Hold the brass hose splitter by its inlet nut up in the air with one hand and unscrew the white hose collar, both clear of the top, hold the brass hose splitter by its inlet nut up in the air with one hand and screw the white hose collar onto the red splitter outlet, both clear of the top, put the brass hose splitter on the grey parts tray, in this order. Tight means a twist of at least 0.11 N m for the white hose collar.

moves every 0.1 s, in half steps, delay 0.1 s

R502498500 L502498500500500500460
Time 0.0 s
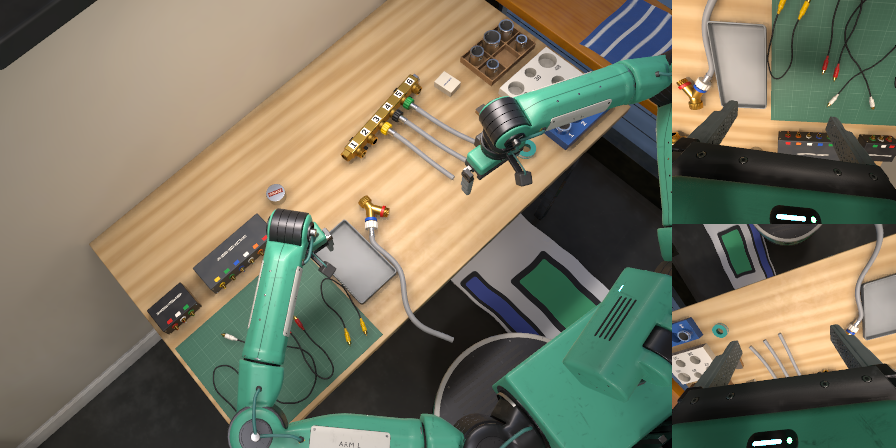C568 R549793390499600500418500443110e637755419 L451814351500600500418500443110e437772259

L513504513502504502460
L531514531506512503460
L550528555510520503464
R504500500 L564538574515526505500
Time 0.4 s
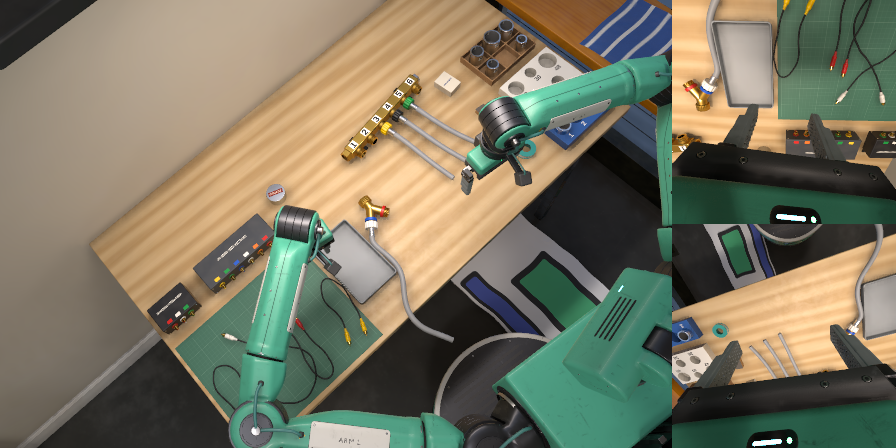C568 R549793390499600500418500443110e637755419 L455817355499600503415501448052e437773262

L571542581517530506500
L571546581519532506500e511518565
L570550579519532506500e515518569
L568554577519532506500
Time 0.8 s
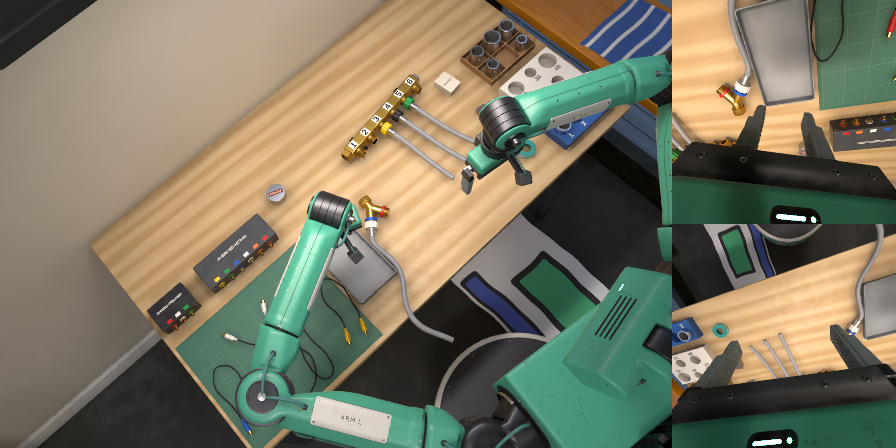C568 R549793390499600500418500443110e637754419 L469826372497599515405502468045e438776275

R502498498 L566564574517532506500
L561570570519530506500
L548572553515526505500
L532568533510518503500
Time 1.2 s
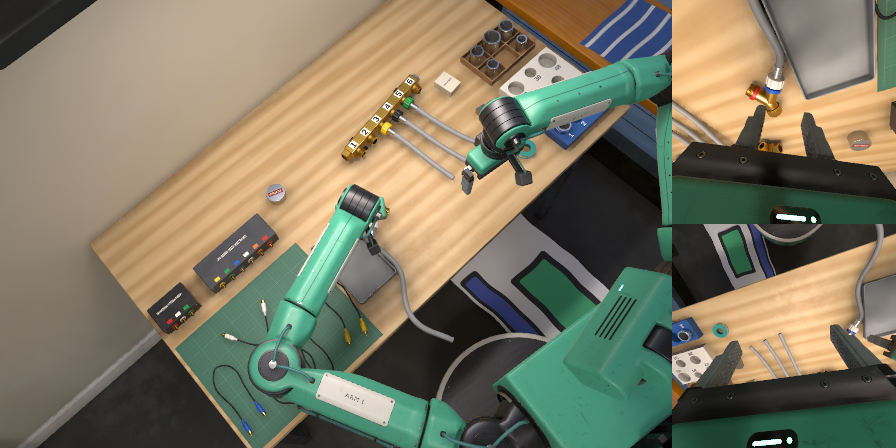C568 R549793390499600500418500443110e637755419 L482840388498596527401501490045e442783288

L516548514506510501500
L504520504
L500500500
hold
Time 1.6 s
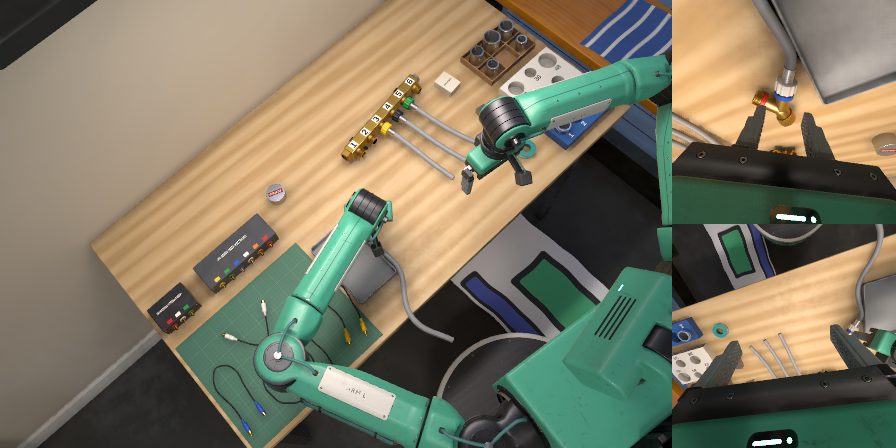C568 R549793390499600500418500443110e637755419 L485849391499595530400500496045e443788292

hold
hold
hold
L502496496
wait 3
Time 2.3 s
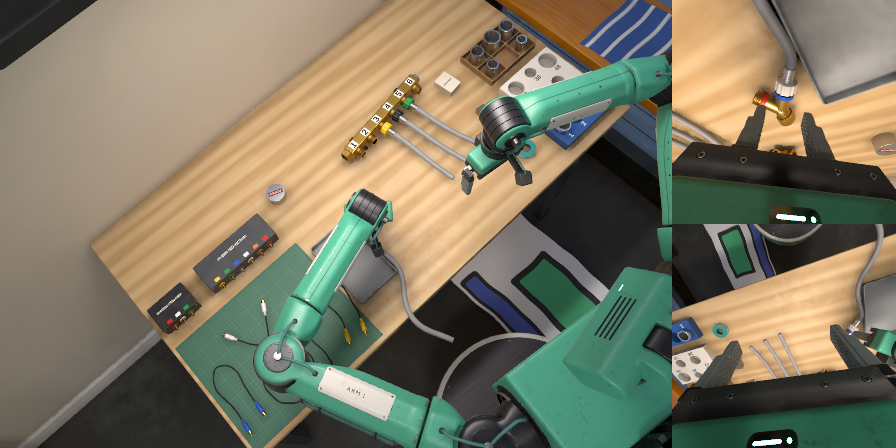C568 R549793390499600500418500443110e637755419 L485848391499595531400500496045e443788291

L502532498
L502562496502502500500
L504574496
L502562496
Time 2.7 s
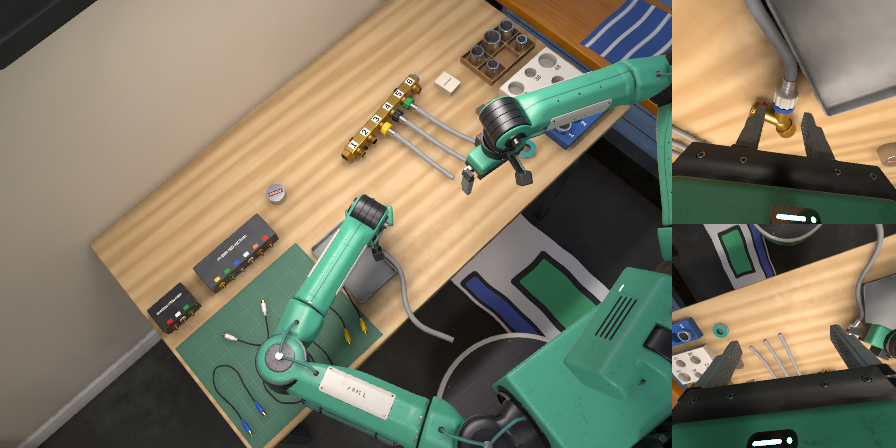C568 R549793390499600500418500443110e637755419 L485857391499595531400500497045e443792291

L502544498
L502526498
L502512498
hold
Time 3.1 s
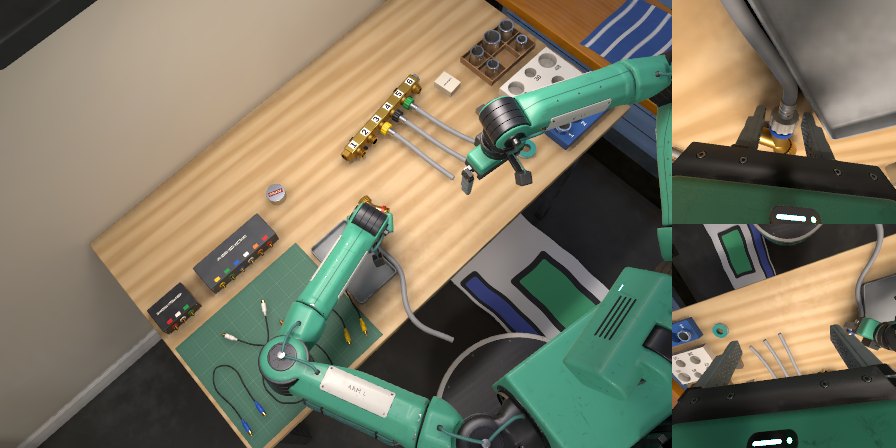C568 R549793390499600500418500443110e637755419 L485866391500595531400500497045e444797291

hold
L502498498498500500477
hold
hold
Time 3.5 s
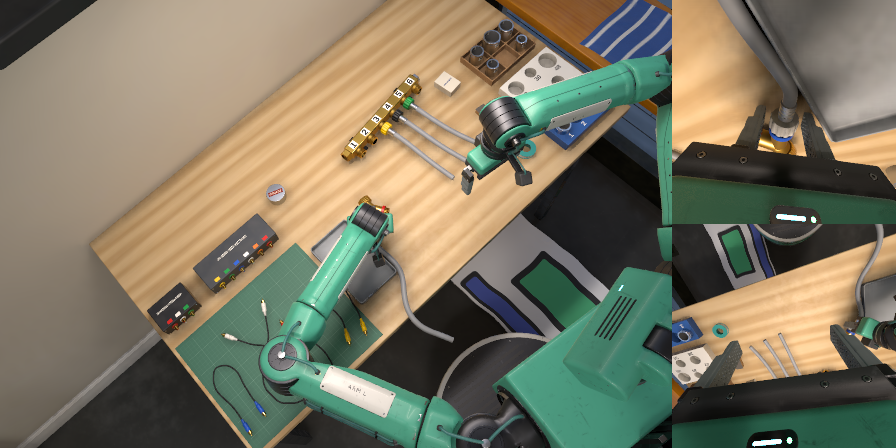C568 R549793390499600500418500443110e637755419 L485866390499595531400500497045e444797291

L500498500
hold
hold
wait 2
R493478511497496508460 L502470500
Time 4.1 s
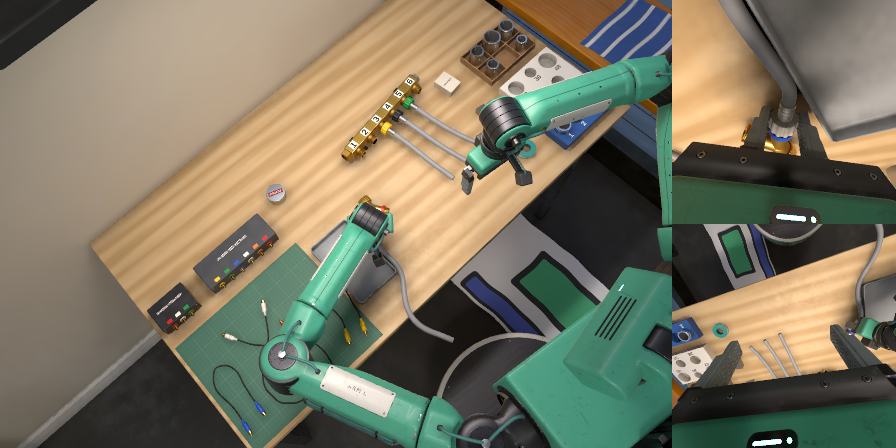C568 R549793390499600500418500443110e637755419 L485866391499595530400500497033e444797292

R483458526492492519460 L502440500
R474436541487486528460 L502410502502500502500e496450498
R467426548485484534479 L504392500503500506500e498440504
R463418552484484536500 L502376502501502526500
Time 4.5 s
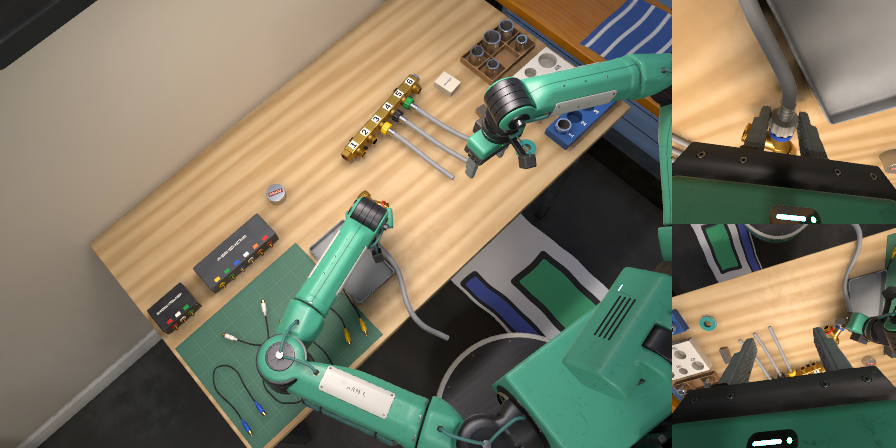C568 R546785395488599494422487439062e640756419 L485856391499595531400500497033e443791291

R461418552484484536500 L502370502501506546500
R459416552484482538500 L505364506502506558500
R459418550486482538500e484510504 L507362505502506560500
R458420545486484536500e474506503 L507362505502506560500
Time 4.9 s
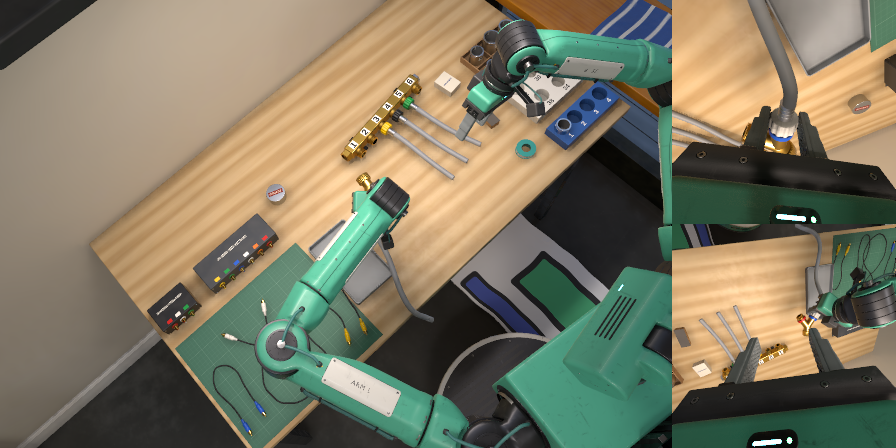C568 R537768407465591479437460433060e640759420 L485830391474591532404472500033e447773297

R458422541485486534500e466504501 L507362505502506560500
R458428539487486531500 L509362507504506560500
R458432537487486529500 L513362509504504562500e571390529
R457436531489488527500 L515362509506504562500e588370517
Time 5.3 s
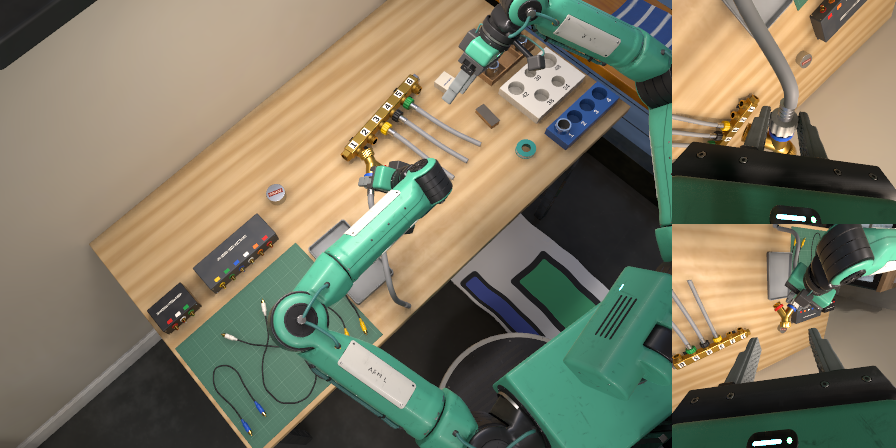C568 R529752417447577465457440433060e634760420 L486802393440572535424435503033e457753305

R458442524489488525500 L517360510506506560500e603360503
R456448519491490525500 L519360510506506560500e612370493
R453456513490490523500 L521362510508504557500e602400494
R450468503492492521500 L521372510510504553500
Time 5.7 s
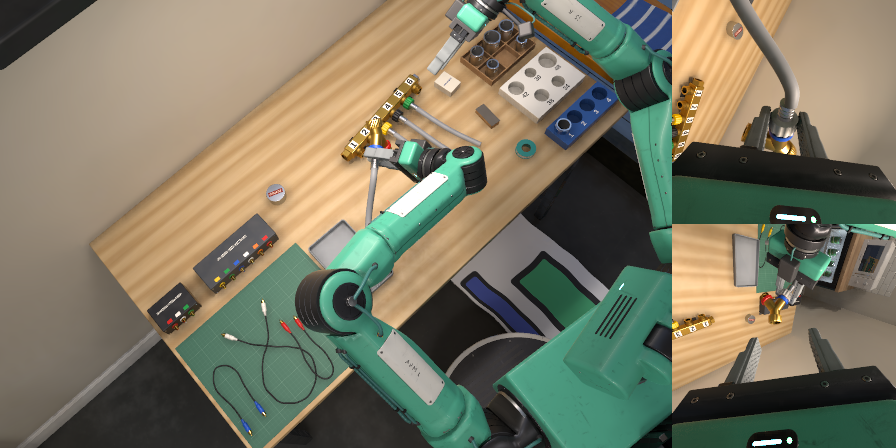C568 R520740423438563453476428435060e624759419 L489773396416537540460408502033e478724306

R447480493492492519500 L519384510507504550500e580440494
R454494483494492517500 L517404508506504544500e581446490
R466502477493494515500 L517424506505502534500e562462494
R482504484 L512456501504502518500e530486499
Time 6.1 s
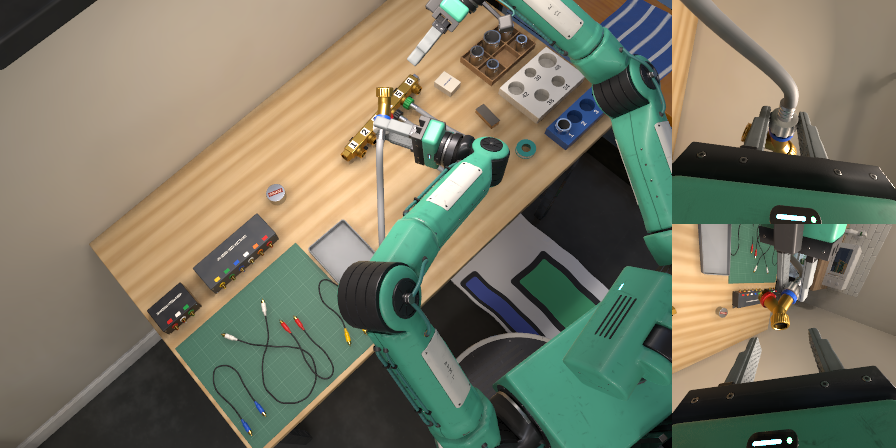C568 R509735423434551445490422439060e614761418 L493750399410504544495400498033e495710303

hold
R498500496500500500500
hold
L500498496
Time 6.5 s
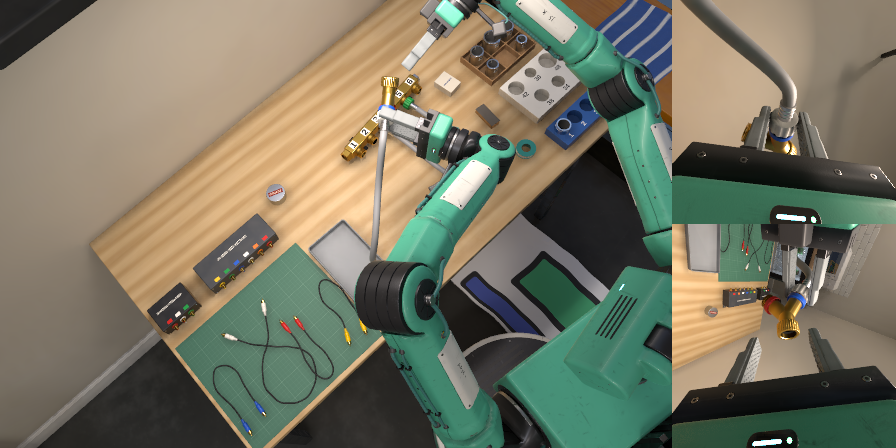C568 R507736421432547444494420440060e613763418 L495744399410496544503400496033e499708302

hold
R501496494
R501496492
hold
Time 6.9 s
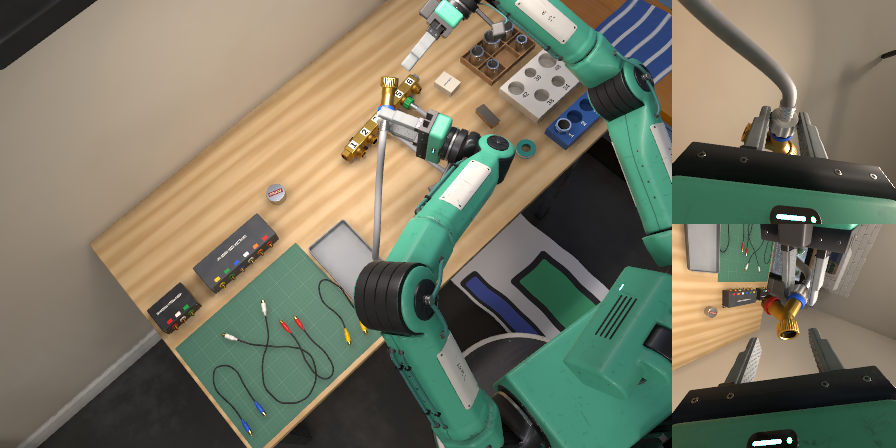C568 R507736421432547444494420440060e613763418 L495745399410496544502400496033e499708302

hold
R485502488500500502488
R469506477502500504500
R461514468
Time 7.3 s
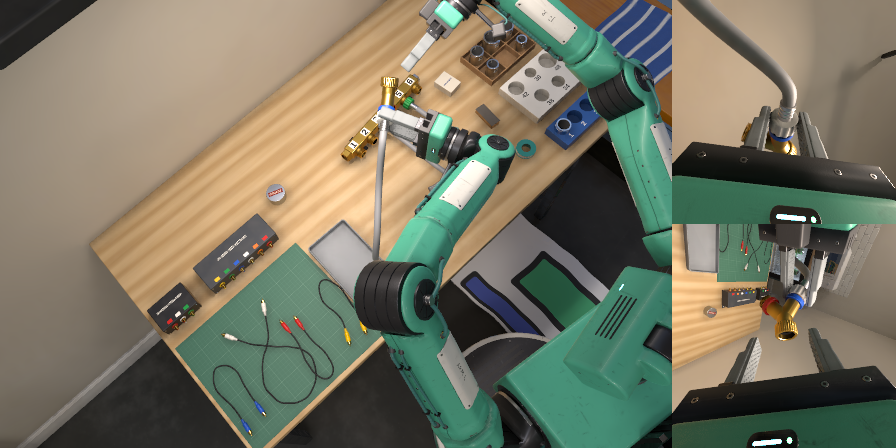C568 R506736420432547444494420440056e613763418 L495745399410496544502400496033e499708302

R462518468
R473516473
R484510482
R493504489
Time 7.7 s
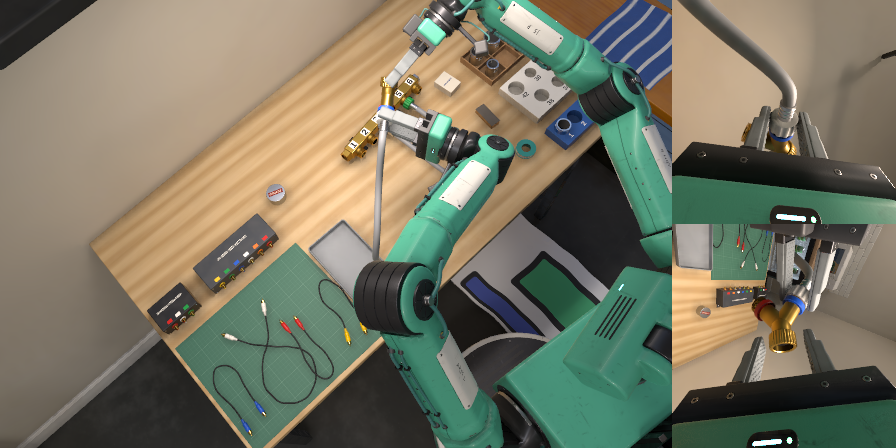C568 R498740415432547444495421439048e609765417 L494745399410496544502400496033e499708302

hold
hold
R502498498500500500460
R502498498500500500460
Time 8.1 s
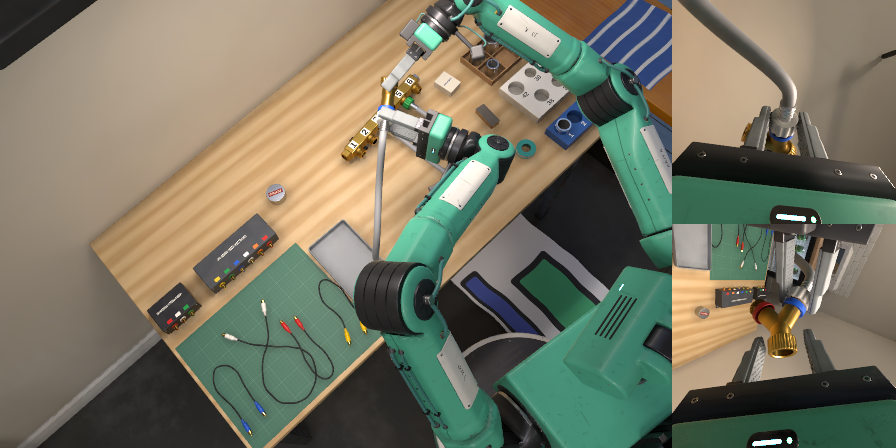C568 R497740414431547444495421439048e608766417 L495745399410496544502400496033e499708302

R502496496500500500464
hold
hold
hold
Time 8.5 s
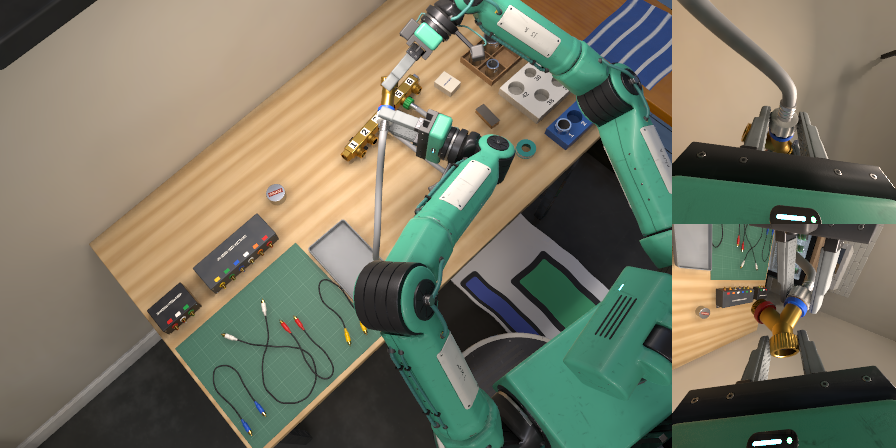C568 R497741414431547444495421439033e608766417 L495744399410496544502400496033e499708302

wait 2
L500502496496500482500
L500504496494502458500
L498506496489502435500
L500508496488502419500
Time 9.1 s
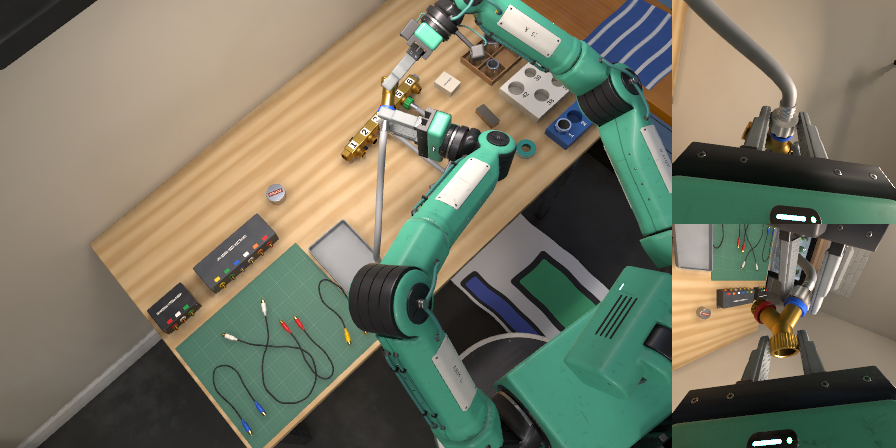C568 R497741414432547444495421440033e608765417 L495745399411509545489401498033e496708301

R500496496500498502500 L500510496487504409500
L502510496486504405500
L504510496486504403500
L508510495486504401500
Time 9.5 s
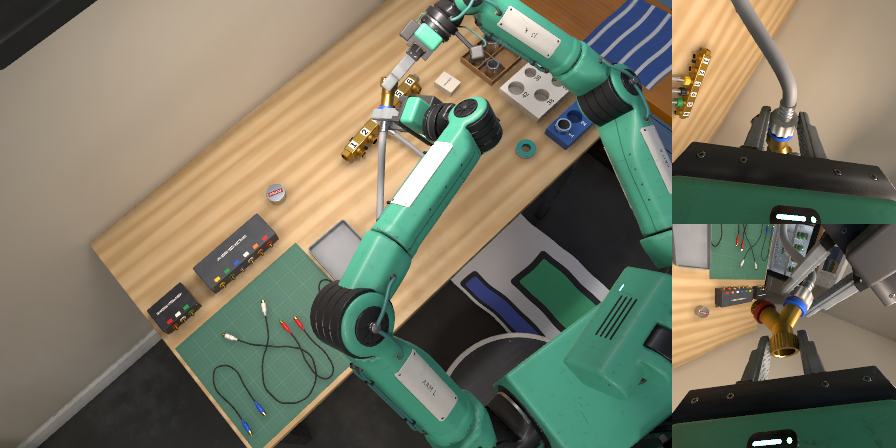C568 R497741414431546444496421439033e608766417 L495746399435563543433426507033e481715296

L510508495486504401500
L510506495484504403500
L510506495484504403500
L510504497484504403500
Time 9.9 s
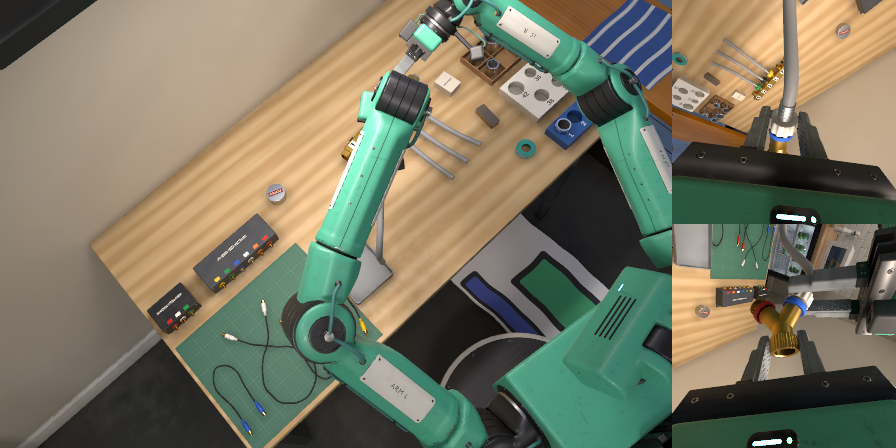C568 R497741414431547445495421439033e608766417 L497747398495593536402490514033e467729298

L510502495486504403500e454590523
L510500495486502403500e456596519
L510498495484502401500e460606518
R506494497 L510498497484504401500e464618518
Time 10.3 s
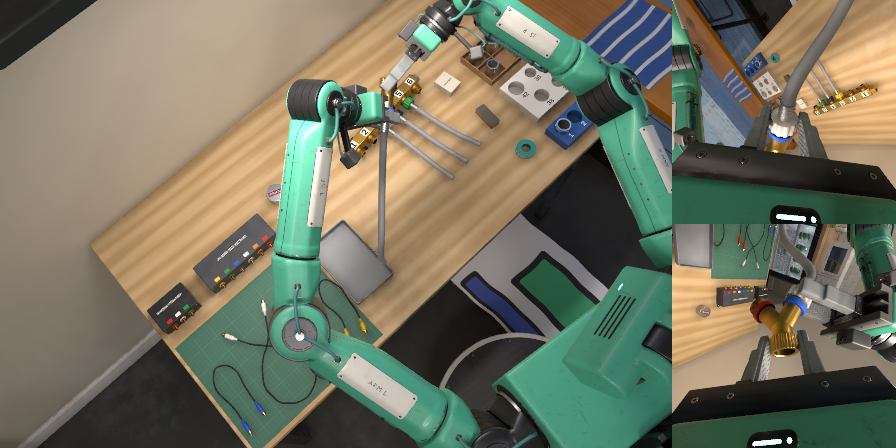C568 R497741414432548445495422438033e608765417 L499746398559576526419558515033e457747301

L508498497484504403500e469622515
L506496497484502403500e473628509
L504494498482502403500
L502494498482504403500
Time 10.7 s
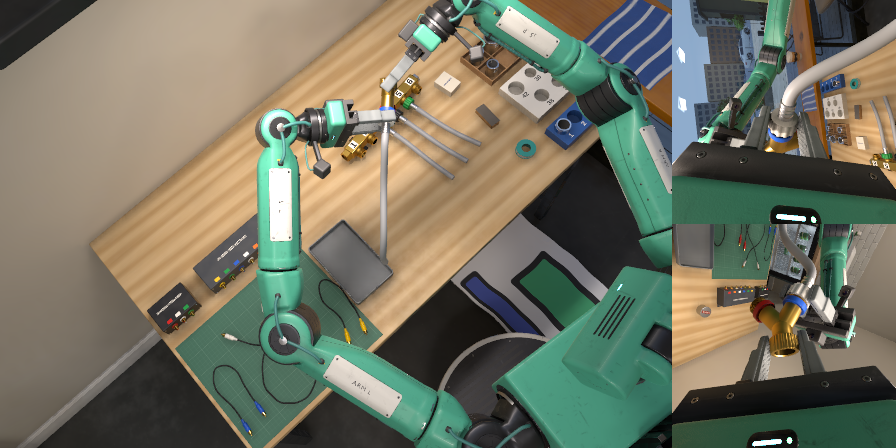C568 R497741414432548445495422438033e608765417 L501745398596520518478597508033e450772302

L500494498484504407500e500636496
L500496500483504413500e514638499
L498498500485504429500e529632509
L500500500489502447500
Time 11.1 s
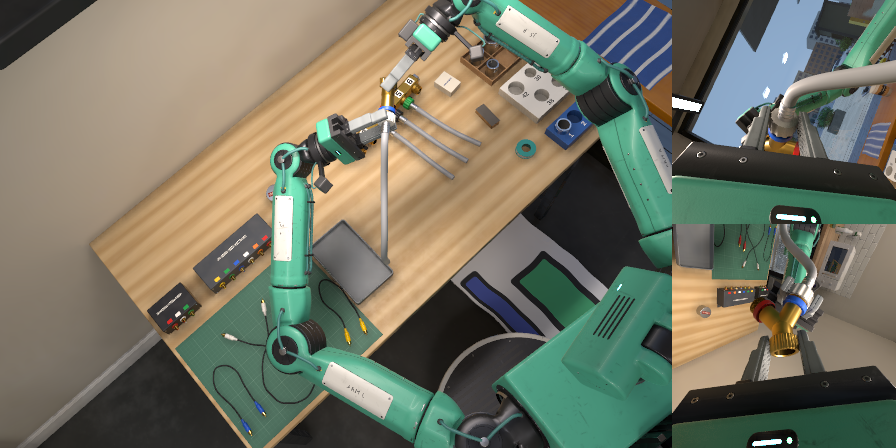C568 R497741414432548445495421439033e608765417 L500742398589457517544590498033e449801301

L500502500493502471500e525566507
hold
L502504498498500498500
hold
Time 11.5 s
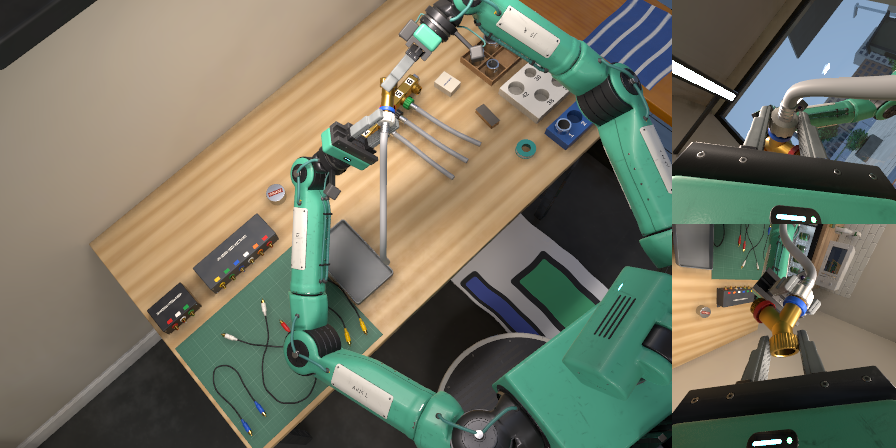C568 R497741414432547445495421438033e608765417 L499742397575437518565576494033e454816303

L502504500498500500500
hold
hold
hold
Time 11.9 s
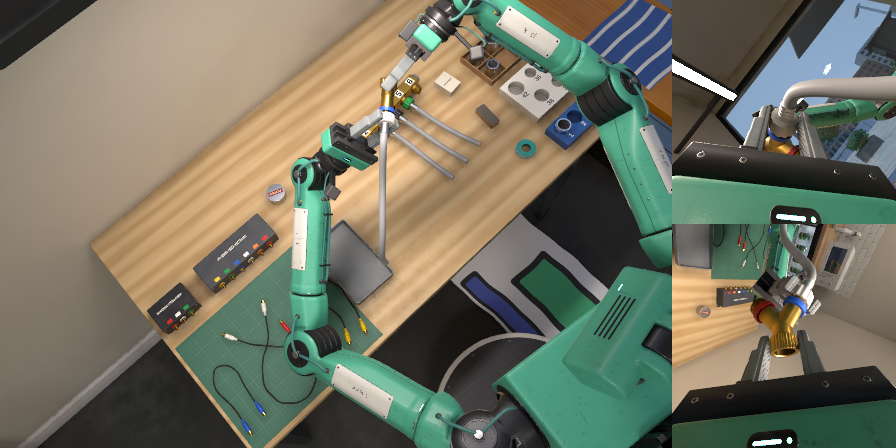C568 R497741414432548445495421438033e608765417 L499742397575436518566575494033e454816303

hold
hold
L504504500498500500517
hold
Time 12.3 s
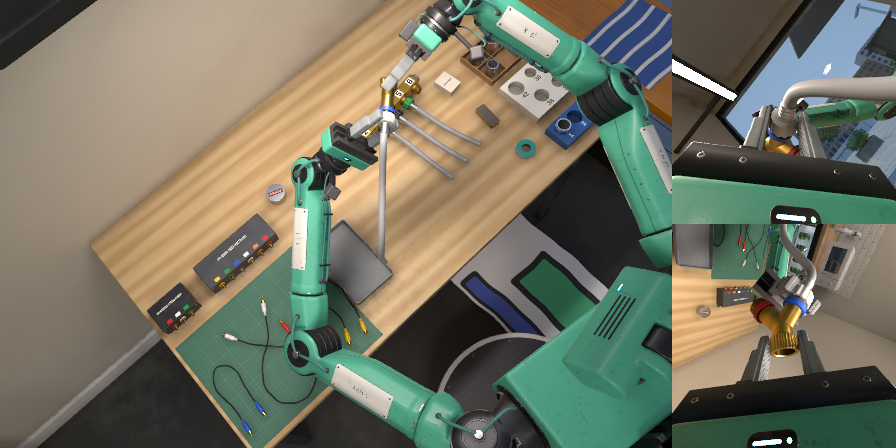C568 R497741414432548445495421438033e608765417 L499742397575436518566575494033e454816303

hold
hold
L504498498501500508500
L506500495503500530500
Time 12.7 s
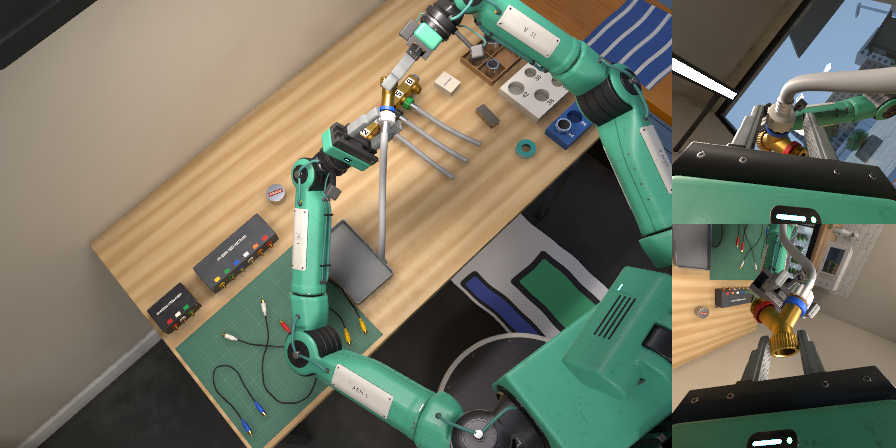C568 R497740414432547444496421439033e608765417 L500743398575436518565575493050e454816302

L508502495508498556500
L508504495513496583500
L506506497515496603500e485336510
L504506498516496615500
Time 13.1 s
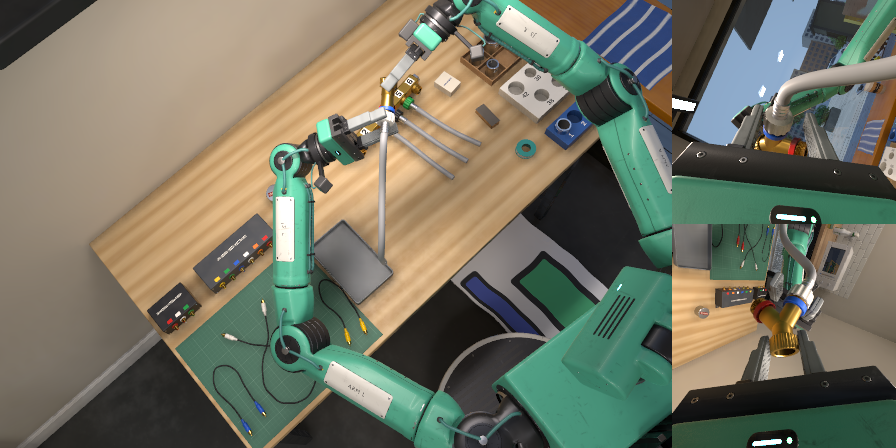C568 R497741414432547444496421439033e608766417 L500744398595475517525597500050e450800303

L504508498516496617500
L502510498514494619500
L496508500514494619500
L492506499516494619500e546362495
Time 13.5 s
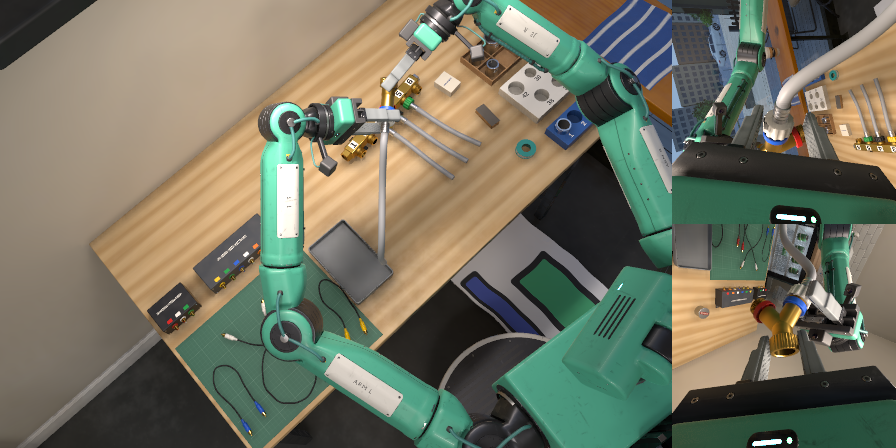C568 R497741414432547444496421439033e608765417 L500747398582553522444582511050e452766304

L494504501516496617500e551374489
L492502499516496619500
L492500501516496619500
L490496501516494617500
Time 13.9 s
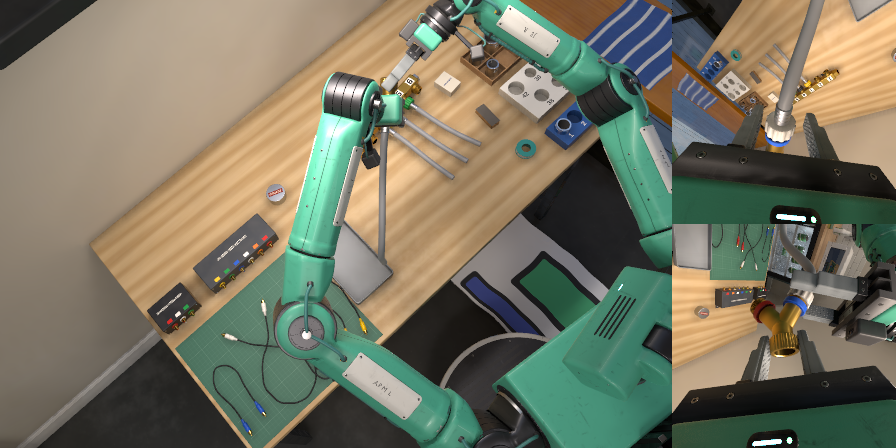C568 R497740414432547444496421439033e608765417 L498748398513593533401509514050e461739301

L492494501516494617500
L494494501516496617500
L498492500514496617500
L500490500514496615500e588442519
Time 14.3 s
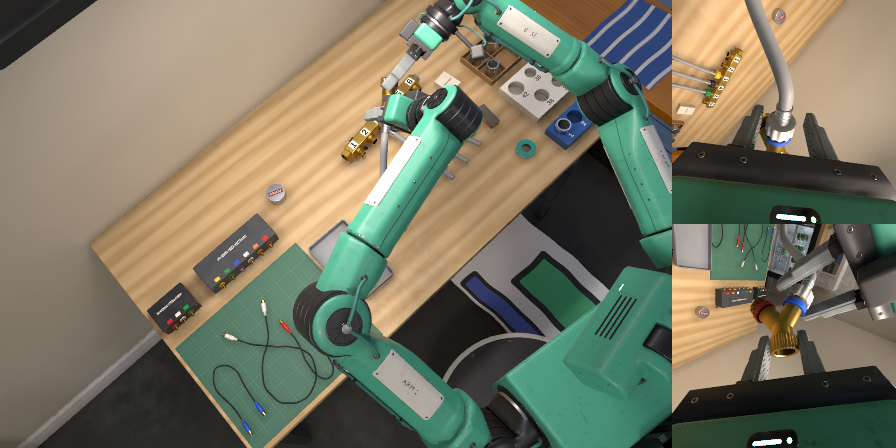C568 R497740414432547444496421439033e608765417 L495747399439567542428431506050e475722299

L504490502513496609500e611438519
L504492500511498591500e603452522
L504494498509498567476
L502500496504498536500
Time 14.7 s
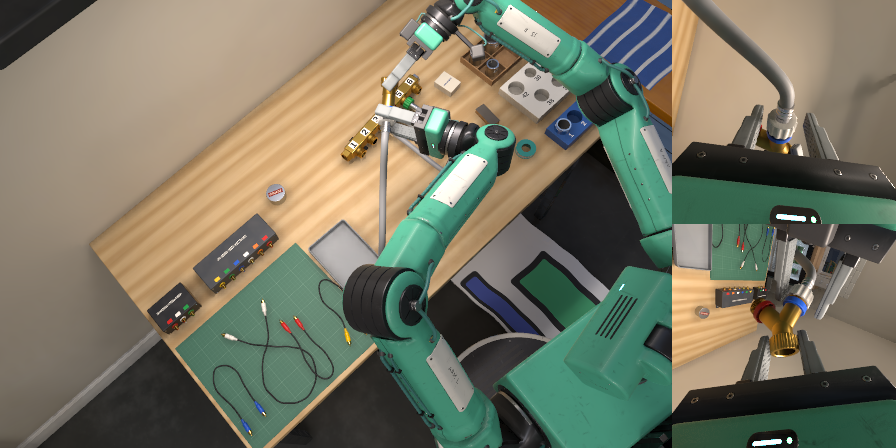C568 R498740414432547444496421439033e608766417 L494744399410505543493400496049e495709301

hold
L500500496
L502500496499502494500
L502502496498502478492
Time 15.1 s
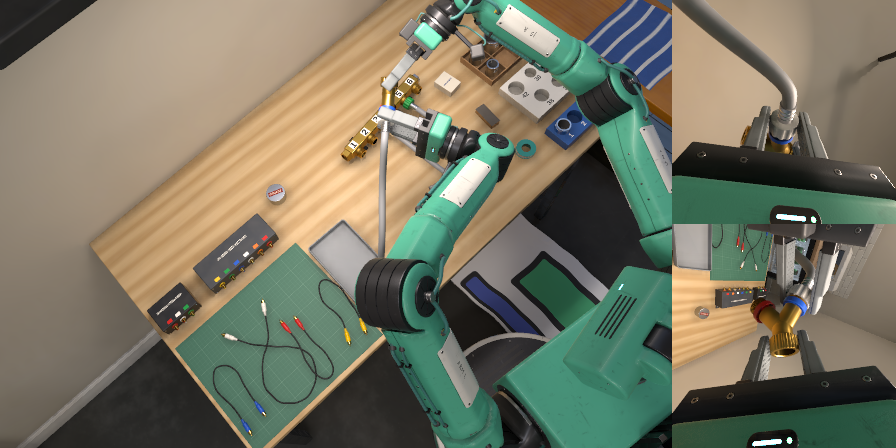C568 R497741414432547444496421439033e608766417 L494745399410495542503400495033e500708303

L502506496494502456500
L500508498491504435500
L500510498490504419500
L502512496487504409500
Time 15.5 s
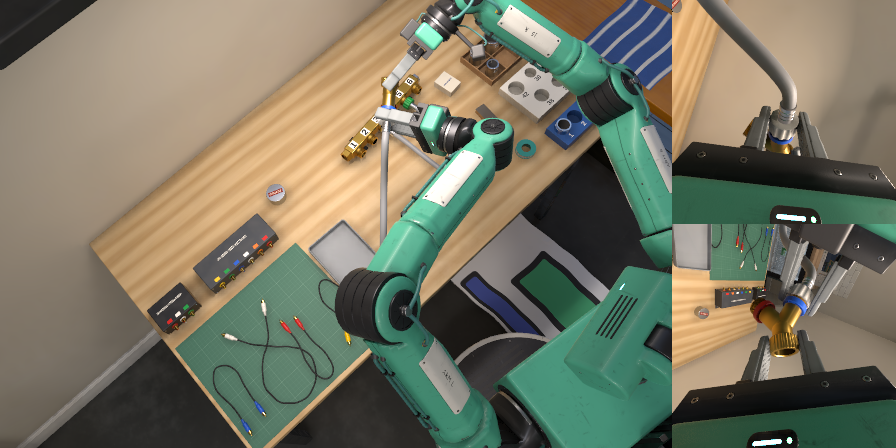C568 R497741414431546444496420440033e608766417 L495746399415530544467406500033e492710300

L504512496486506405500
L506510497486506403500
L508510495486504403500
L510508497486504403500
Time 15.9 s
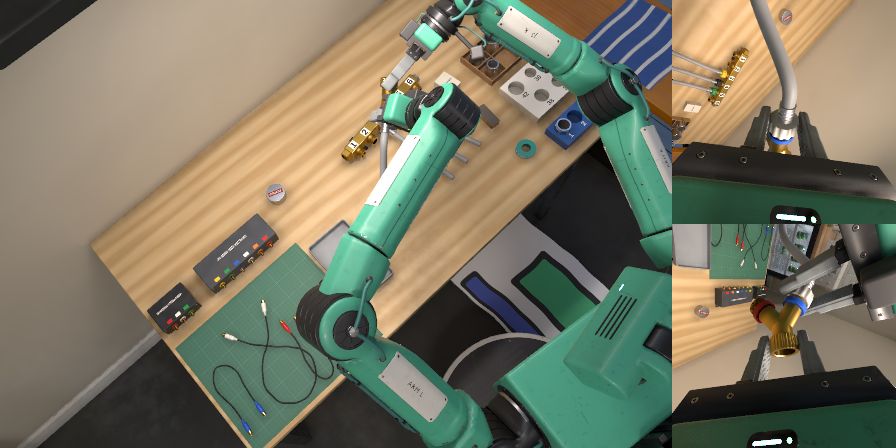C568 R497741414431547444496421439033e609766417 L496748399457581540414450509033e477719297

L512506497486504403500
L512504497486504403500
L512502495486504403500
L512502495486504403500e454592519
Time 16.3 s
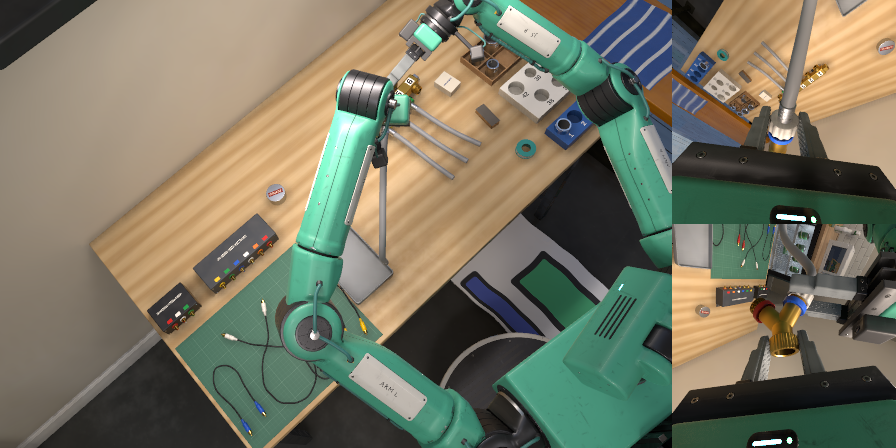C568 R497741414431547445495421439033e608765417 L499748399522592532403519514033e464734299

L510500497486502403500e458598518
L510496497486502403500e462606518
L508496497484502403500e465616516
L508494497484502403500e469622511
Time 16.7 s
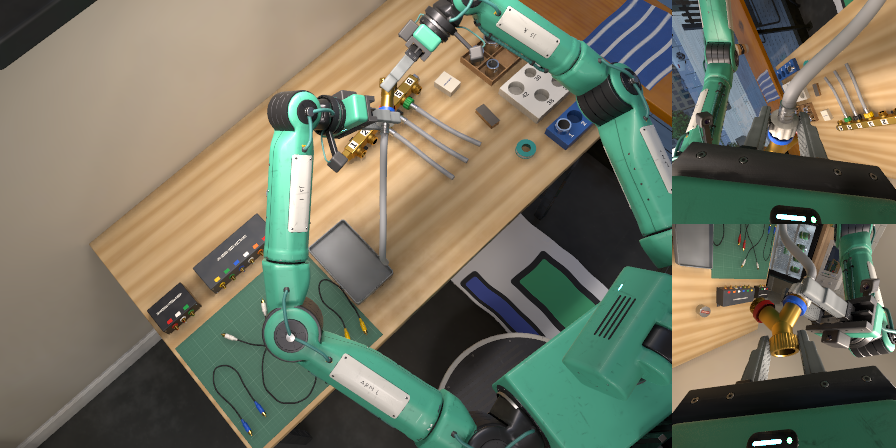C568 R497741414431548445495421438033e608765417 L501746398579557523440579513033e454754302

L506494497484502403500e475628507
L504492498484504403500
L502492500484504405500
L500494500482504407500
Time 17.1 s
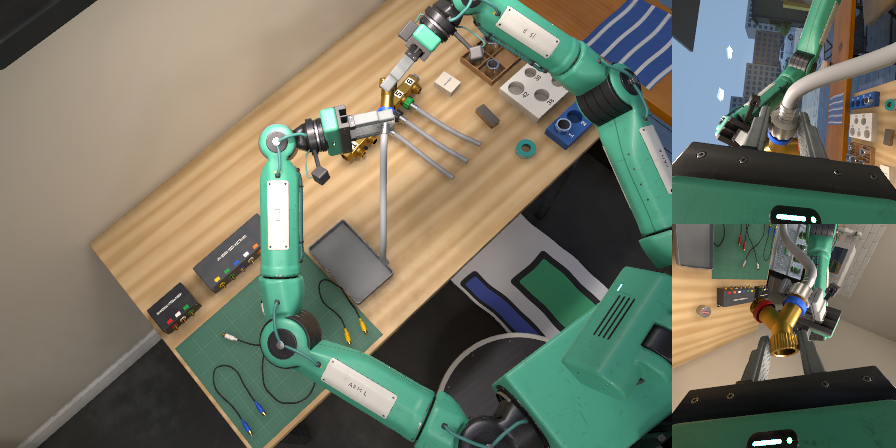C568 R497741414432548445495421438033e608765417 L501744398598493517506600504033e448780302

L498496500483504415500
L500498500487502431500e527622505
L500500500489502449500e535606512
L502502500493502471500
